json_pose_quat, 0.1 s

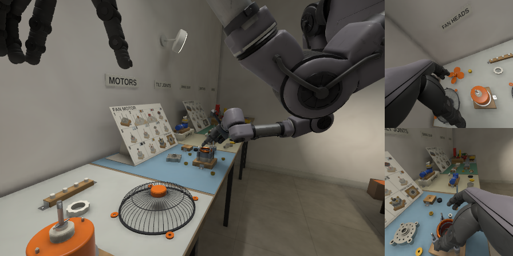R 346 -470 118, 58 -26 -77, -41 -91 0, 84, tips 15 -3 124, 25 96 125, 5 97 125, -11 40 66, -27 37 59. L 603 157 394, 0 0 -100, -100 0 0, 96, tips 15 12 123, 26 -105 124, 5 -106 125, -16 -106 122, -40 -102 103. Base. Camera 468 399 360, -5 -98 -20, -100 4 5
{"right": {"position": [0.346, -0.470, 0.118], "rotation": [0.068, 0.920, -0.197, 0.331], "gripper": 0.084, "thumb": [0.015, -0.003, 0.124], "index": [0.025, 0.096, 0.125], "middle": [0.005, 0.097, 0.125], "ring": [-0.011, 0.040, 0.066], "little": [-0.027, 0.037, 0.059]}, "left": {"position": [0.603, 0.157, 0.394], "rotation": [0.000, 0.707, -0.707, 0.000], "gripper": 0.096, "thumb": [0.015, 0.012, 0.123], "index": [0.026, -0.105, 0.124], "middle": [0.005, -0.106, 0.125], "ring": [-0.016, -0.106, 0.122], "little": [-0.040, -0.102, 0.103]}, "base": [0.000, 0.000, 0.000]}

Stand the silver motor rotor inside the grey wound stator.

{"right": {"position": [0.337, -0.488, 0.135], "rotation": [0.065, 0.929, -0.199, 0.307], "gripper": 0.074, "thumb": [0.015, 0.005, 0.124], "index": [0.025, 0.091, 0.125], "middle": [0.005, 0.091, 0.125], "ring": [-0.012, 0.041, 0.066]}, "left": {"position": [0.602, 0.157, 0.394]}}
